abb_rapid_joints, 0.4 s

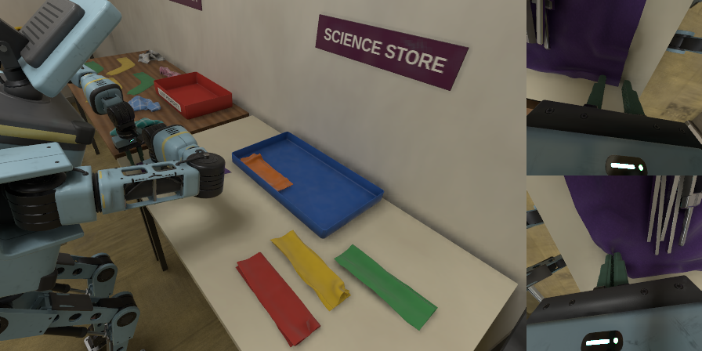R joints 108 15 -95 108 79 -85 3, 395 1 14, -3 1 -100, 100 0 -3, 3. L joints 127 51 -117 132 76 -70 -8, 376 211 20, 3 -1 -100, -100 1 -3, 29. Torso joints 368. Base. Camera 105 -842 714, 53 58 -62, 75 -66 2
T_ROB_R: MoveAbsJ [108.4,14.8,-95.1,107.6,78.8,-85.1,3.4], vmax, fine, tool0;
T_ROB_R: g_MoveTo 2.5;
T_ROB_L: MoveAbsJ [126.8,51.2,-117.2,132.2,76.5,-70.2,-8.2], vmax, fine, tool0;
T_ROB_L: g_MoveTo 29.1;
Set_torso [368.3];
Set_base [0.0,0.0,0.0];

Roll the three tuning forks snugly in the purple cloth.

T_ROB_R: MoveAbsJ [108.0,14.8,-95.4,107.4,78.5,-84.8,3.3], vmax, fine, tool0;
T_ROB_R: g_MoveTo 2.6;
T_ROB_L: MoveAbsJ [126.5,51.1,-117.2,130.3,77.3,-69.9,-10.1], vmax, fine, tool0;
